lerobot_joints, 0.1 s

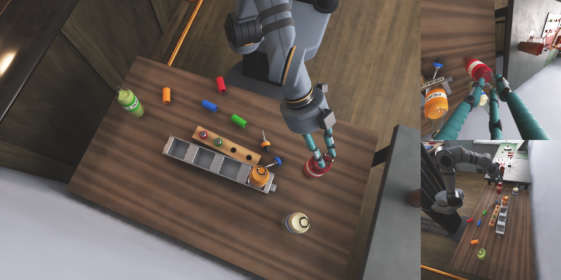R joints 16 -52 5 107 19 42 -28, 525 291 236, 27 56 -78, -61 73 31, 32. Torso joints 623. Camera 784 140 984, -25 -19 -95, -38 92 -8
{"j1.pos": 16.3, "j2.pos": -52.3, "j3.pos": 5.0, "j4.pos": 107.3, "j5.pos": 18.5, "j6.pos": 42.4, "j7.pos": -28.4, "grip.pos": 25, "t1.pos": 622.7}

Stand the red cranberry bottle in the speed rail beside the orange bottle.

{"j1.pos": 20.8, "j2.pos": -52.2, "j3.pos": -1.9, "j4.pos": 111.6, "j5.pos": 16.5, "j6.pos": 45.4, "j7.pos": -28.1, "grip.pos": 0, "t1.pos": 622.8}
